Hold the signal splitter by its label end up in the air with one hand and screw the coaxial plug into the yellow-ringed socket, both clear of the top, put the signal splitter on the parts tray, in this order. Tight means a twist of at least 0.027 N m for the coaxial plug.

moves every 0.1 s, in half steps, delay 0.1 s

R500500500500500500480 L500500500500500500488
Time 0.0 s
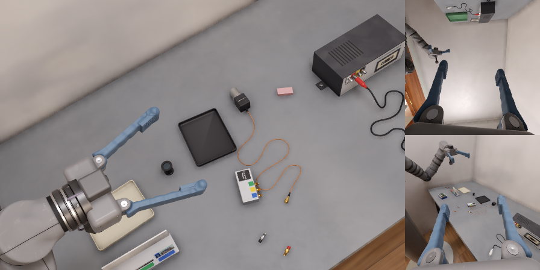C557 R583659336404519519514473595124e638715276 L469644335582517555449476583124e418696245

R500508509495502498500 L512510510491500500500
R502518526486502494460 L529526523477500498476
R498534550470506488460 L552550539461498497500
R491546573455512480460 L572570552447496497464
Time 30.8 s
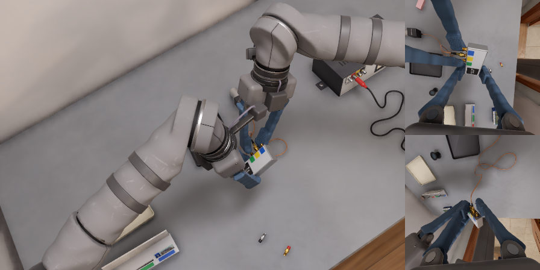C557 R496697362477592468588533534018e592645361 L493702351528595512536501407037e417660285

R497500499477500558500 L516516505523500442500
R497498499472500570500e596618469 L521518507527500429500
R497496499473500567500 L520514508527500433500e500624391
R498496501479502553500 L512510507521498447500
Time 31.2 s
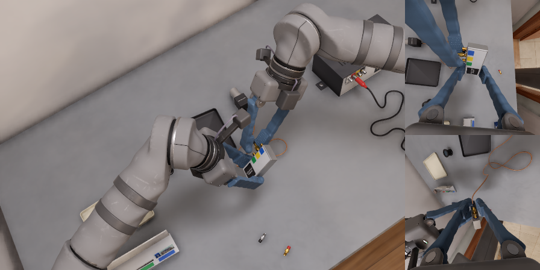C557 R496697362453578459574561529018e605660358 L496704351554581521536500407037e415677270

R500498500486502536489 L507506505515498466500
hold
R500500500
hold
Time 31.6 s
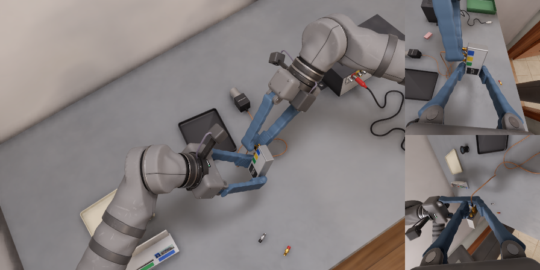C557 R496696362438564454561576523018e610667355 L497705352568568527537501407037e416685263

L500500500
R500500500500500500497
hold
hold
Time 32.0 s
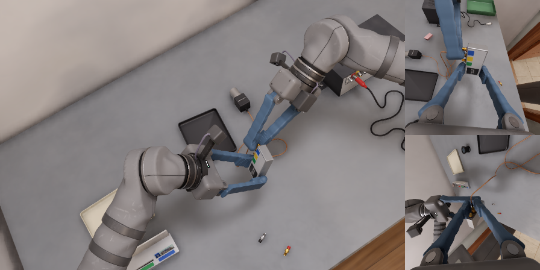C557 R496696362438563454560576523007e610667355 L497705352569567528537501407037e416685263

R500502500505500487500 L496498497495500512500
R502502499514498464500 L488494495486500536500
R503502501523498442500 L483488493479500557500
R503502501528500430500 L479482493473502571500
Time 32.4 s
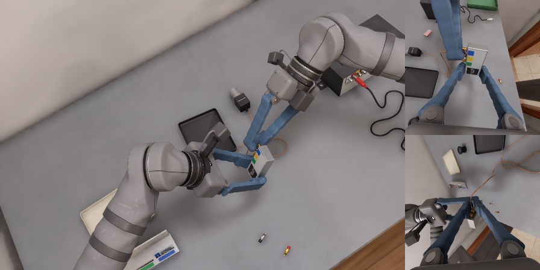C557 R496697362448574457570566527007e606661357 L496705352558578524537501407037e415679269

R502502504527502433500 L479482494473502567500
R502500504523502447500 L484484495479500553500
R501500502515502466511 L489488496487500533500
R500500500509500482500 L495494498
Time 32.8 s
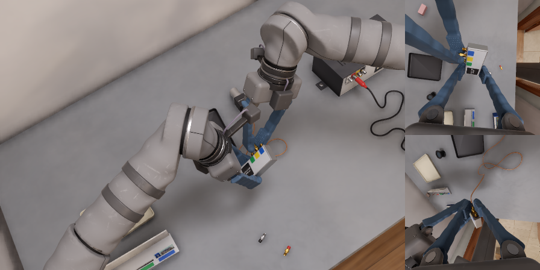C557 R496697362474591467587537534007e593646361 L493702351531594513536501407037e417662284

hold
hold
hold
hold
